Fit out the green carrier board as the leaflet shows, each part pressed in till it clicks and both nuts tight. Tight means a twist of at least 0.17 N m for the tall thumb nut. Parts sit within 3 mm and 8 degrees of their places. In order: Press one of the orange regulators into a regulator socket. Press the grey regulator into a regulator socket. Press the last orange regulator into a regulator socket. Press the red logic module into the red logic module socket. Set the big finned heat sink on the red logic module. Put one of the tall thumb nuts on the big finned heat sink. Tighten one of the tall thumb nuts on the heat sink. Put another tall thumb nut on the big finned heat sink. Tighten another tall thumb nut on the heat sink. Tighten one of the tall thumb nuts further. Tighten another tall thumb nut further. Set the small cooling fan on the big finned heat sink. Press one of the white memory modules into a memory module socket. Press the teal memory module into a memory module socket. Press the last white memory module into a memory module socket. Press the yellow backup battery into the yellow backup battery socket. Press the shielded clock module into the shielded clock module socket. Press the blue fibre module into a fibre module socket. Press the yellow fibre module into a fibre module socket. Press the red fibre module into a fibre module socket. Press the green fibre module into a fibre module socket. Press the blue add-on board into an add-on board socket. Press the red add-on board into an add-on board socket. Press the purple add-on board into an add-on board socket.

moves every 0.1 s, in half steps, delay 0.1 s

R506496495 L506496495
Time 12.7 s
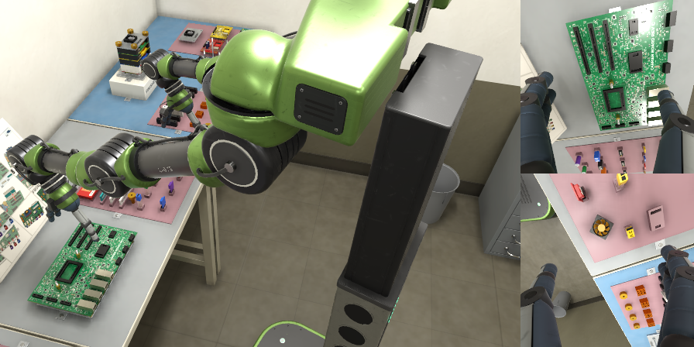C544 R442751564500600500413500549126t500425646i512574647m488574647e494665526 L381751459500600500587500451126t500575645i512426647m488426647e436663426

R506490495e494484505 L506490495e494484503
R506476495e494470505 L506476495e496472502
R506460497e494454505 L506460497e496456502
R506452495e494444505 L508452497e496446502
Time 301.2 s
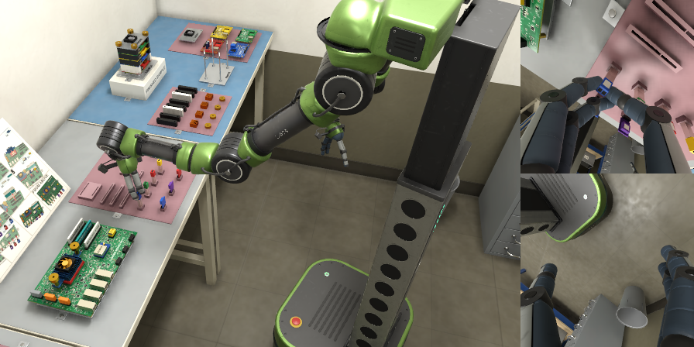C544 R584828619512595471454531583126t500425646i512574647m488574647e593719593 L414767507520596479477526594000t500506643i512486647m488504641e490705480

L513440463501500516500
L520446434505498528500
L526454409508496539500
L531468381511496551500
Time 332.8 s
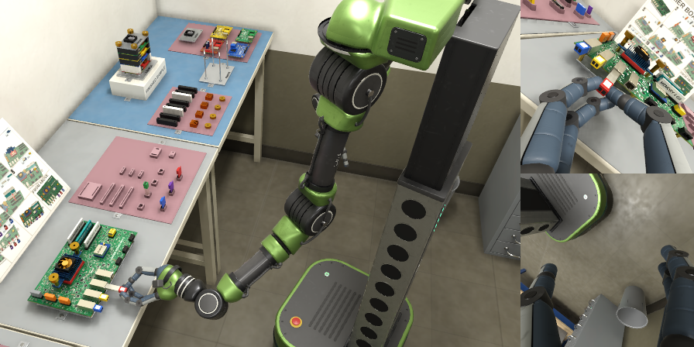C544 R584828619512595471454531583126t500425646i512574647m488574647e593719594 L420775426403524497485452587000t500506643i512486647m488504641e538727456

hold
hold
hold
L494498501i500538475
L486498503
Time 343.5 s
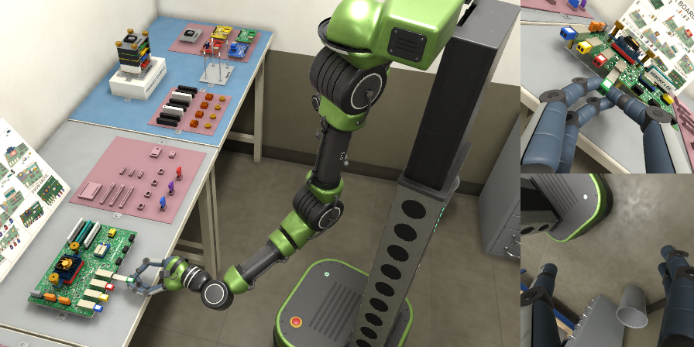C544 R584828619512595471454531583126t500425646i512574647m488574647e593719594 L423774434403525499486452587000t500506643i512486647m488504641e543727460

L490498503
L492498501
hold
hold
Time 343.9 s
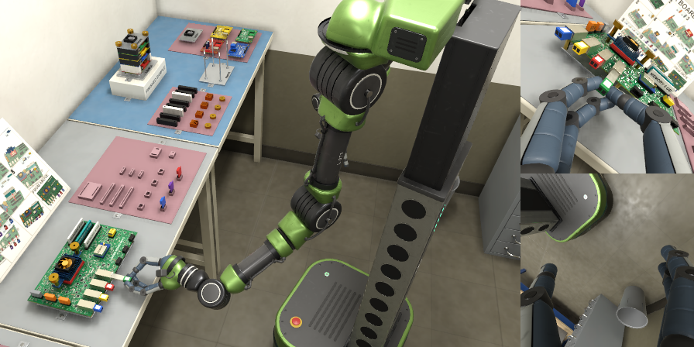C544 R584828619512595471454531583126t500425646i512574647m488574647e593719594 L421774434403525499486452587000t500506643i512486647m488504641e542727459

L500500498
hold
hold
L494498501
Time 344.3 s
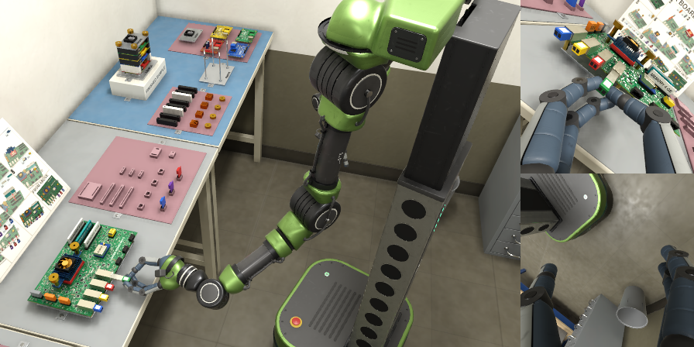C544 R584828619512595471454531583126t500425646i512574647m488574647e593719594 L421775434403525499486452587000t500506643i512486647m488504641e541727459

L486498503
L480498506t500473484i500539474
L476500506
L474498506
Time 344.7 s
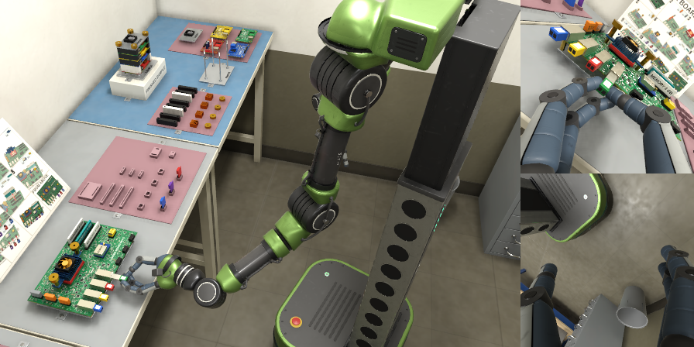C544 R584828619512595471454531583126t500425646i512574647m488574647e593719594 L418774435403525499486452587000t500506643i512486647m488504641e540727458

L470498505
L470498507
L467496507
L461496508t500469477i500534482
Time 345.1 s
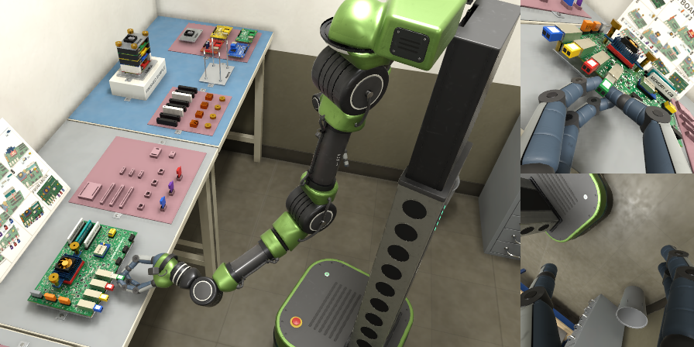C544 R584828619512595471454531583126t500425646i512574647m488574647e593719594 L416774436403525498486452586000t500506643i512486647m488504641e538727457

L463496507
L468496507
L474496506t500472480i500537480
L476496504i500537480
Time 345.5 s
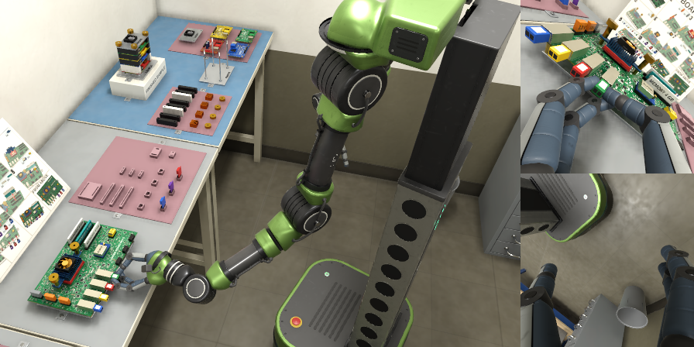C544 R584828619512595471454531583126t500425646i512574647m488574647e593719594 L412774437403525498486452587000t500502640i512482648m488505640e535726457

hold
hold
L478498500
hold
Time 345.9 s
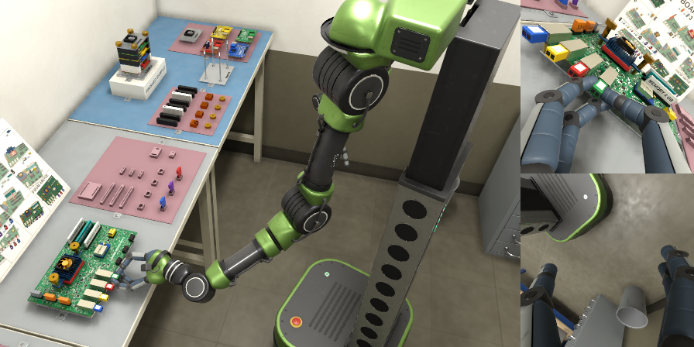C544 R584828619512595471454531583126t500425646i512574647m488574647e593719594 L411774438403525498486452587000t500500639i512480648m488506640e535726457

hold
L489500495t500482489i500531487m500510494
L501504490t500494497i500512497m500504498
L507504489t500501500i500499500m500499500
L511502489t500502500i500498500m500498500
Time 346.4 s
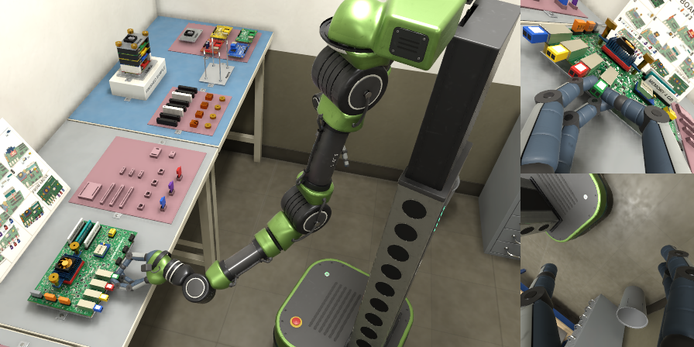C544 R584828619512595471454531583126t500425646i512574647m488574647e593719594 L411774437403525498486452587000t500501639i512480648m488505640e535726457

L511502491t500502499i500496500m500497500
L513500493t500503500i500495500m500495501
L521494492t500512503i500491499m500480505
L531488491500500498500t500516505i500491499m500476507
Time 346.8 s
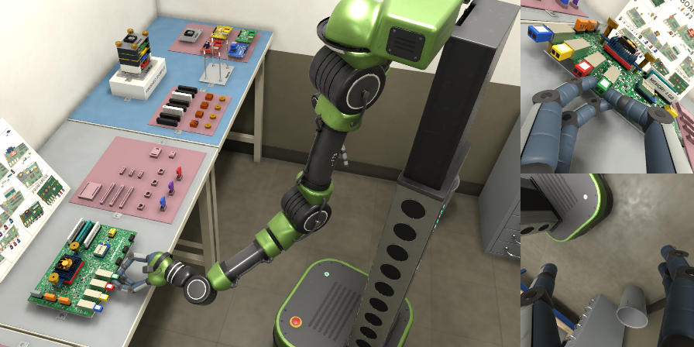C544 R584828619512595471455531583126t500425646i512574647m488574647e593719594 L413774437403525499487452587000t500504639i512478648m488505639e536727457

L532480499497500492500t500517506i500493499m500475508
L528472516497502484500t500512503i500497499m500484504
L524466542493504468500t500506502i500504500
L524462564490508455500i500507500
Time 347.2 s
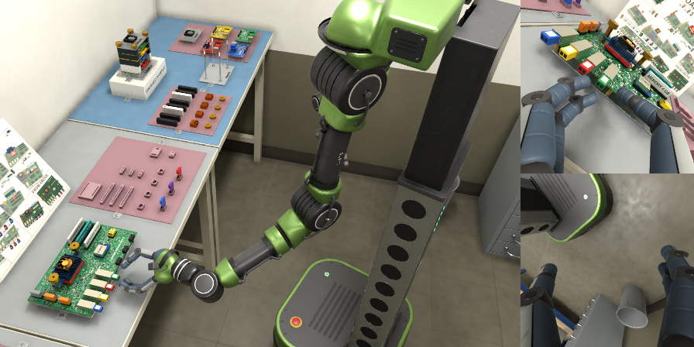C544 R584828619512595471454531583126t500425646i512574647m488574647e593719593 L418771437405531499484454588029t500521644i512471646m488480646e542727460

L523462580487508445500
L522464588486508439500
L520468593486508435500
L519472599486510429500
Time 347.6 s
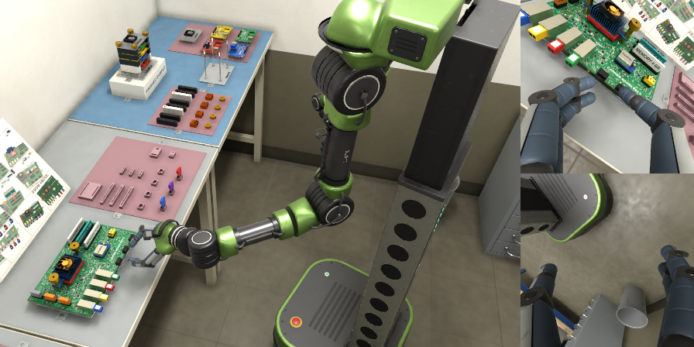C544 R584828619512595471454531583126t500425646i512574647m488574647e593719594 L422766452421561500476469592028t500523645i512478646m488478646e551728465

L516474607485510423500
L515478617484510415500
L515480623482510411500
L516484627482510409500
